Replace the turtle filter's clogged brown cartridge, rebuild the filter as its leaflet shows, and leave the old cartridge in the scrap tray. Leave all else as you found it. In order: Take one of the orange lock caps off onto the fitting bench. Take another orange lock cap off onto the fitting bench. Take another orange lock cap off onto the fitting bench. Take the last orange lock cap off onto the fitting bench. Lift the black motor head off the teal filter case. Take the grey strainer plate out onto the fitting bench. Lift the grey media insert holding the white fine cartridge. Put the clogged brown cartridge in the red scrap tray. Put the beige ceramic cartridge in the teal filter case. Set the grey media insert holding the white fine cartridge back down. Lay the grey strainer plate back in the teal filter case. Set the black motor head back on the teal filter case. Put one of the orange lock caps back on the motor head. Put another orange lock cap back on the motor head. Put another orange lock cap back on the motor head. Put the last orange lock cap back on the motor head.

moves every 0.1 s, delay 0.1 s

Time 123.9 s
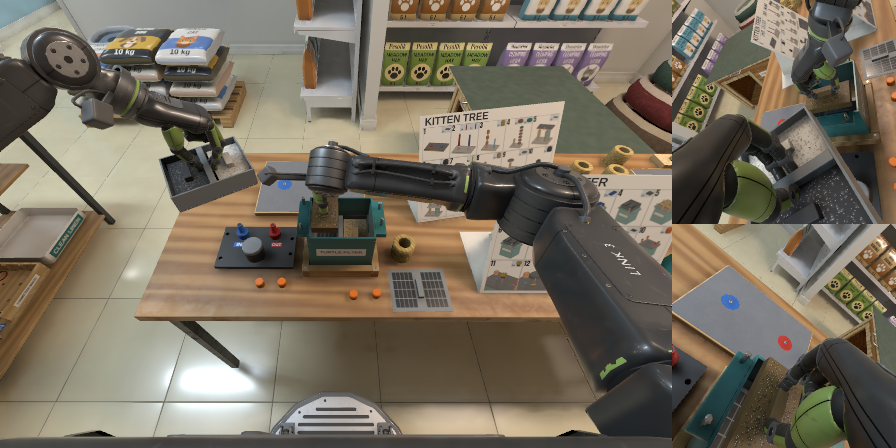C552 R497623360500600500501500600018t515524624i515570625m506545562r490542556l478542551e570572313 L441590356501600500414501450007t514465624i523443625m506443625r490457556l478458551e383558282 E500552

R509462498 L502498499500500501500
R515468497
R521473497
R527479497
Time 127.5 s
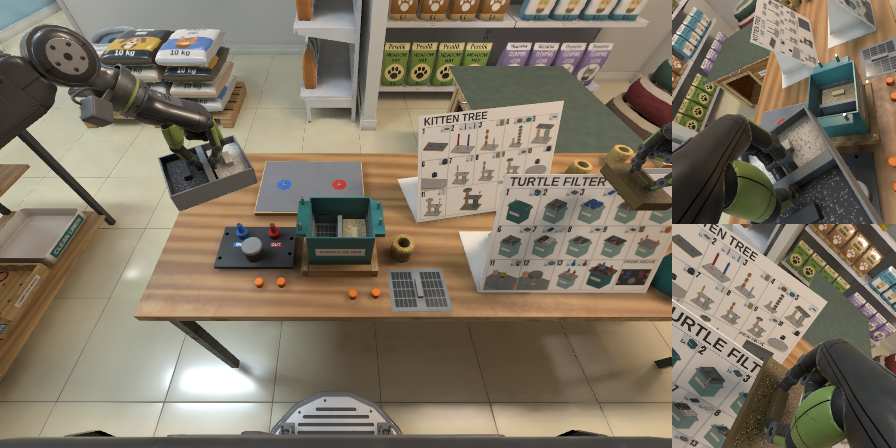C552 R644591347500600500501500600018t515524624i515570625m506545562r490542556l478542551e635555250 L440590356500600500414500450007t514465624i523443625m506443625r490457556l478458551e382558282 E500552

hold
hold
hold
hold
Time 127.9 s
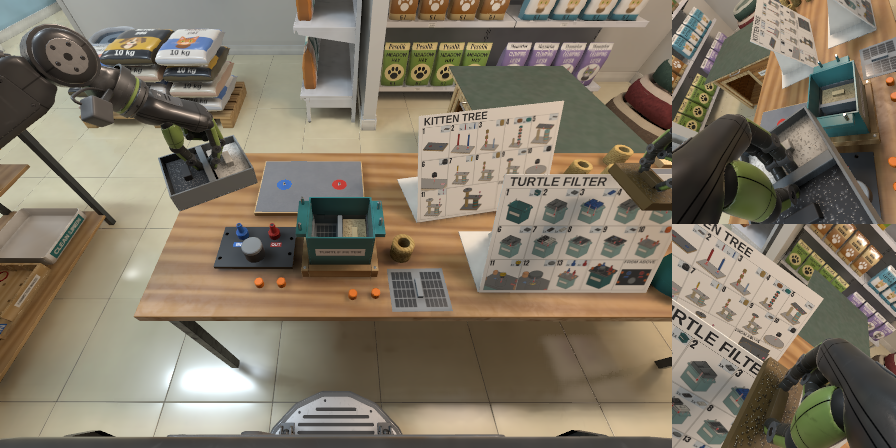C552 R647591347500600500501500600018t515524624i515570625m506545562r490542556l478542551e635555250 L440590356500600500414500450007t514465624i523443625m506443625r490457556l478458551e382558282 E500552

hold
R498498499 L498498499
hold
hold
hold
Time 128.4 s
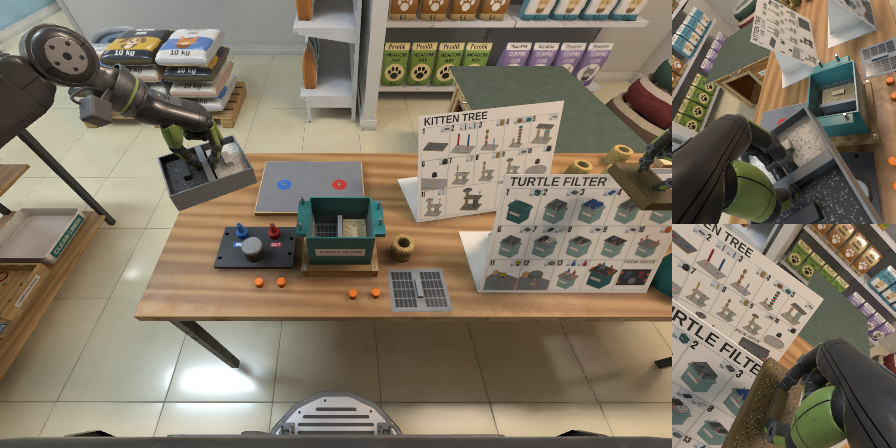C552 R647591347500600500501500600018t515524624i515570625m506545562r490542556l478542551e635555250 L440590356500600500414500450007t514465624i523443625m506443625r490457556l478458551e382558282 E500552

B500499500
B500494500
R499498498 Lt502481493i498510496 B500488500
L501498498 B500482500
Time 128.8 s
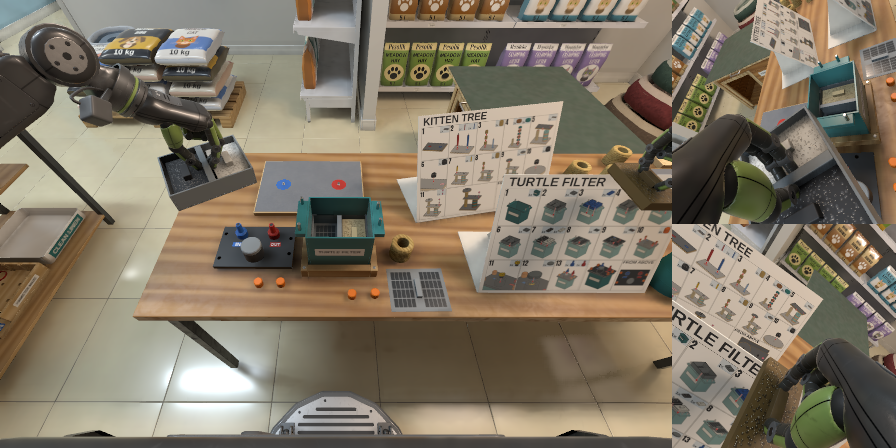C552 R647591347501600500501500600018t515524624i515570625m506545562r490542556l478542551e636555250 L440590356500600500414500450007t514465624i523443625m506443625r490457556l478458551e384558282 E500552

R503500498500500501500 B500475500
B501469500
B501464500
B501459500
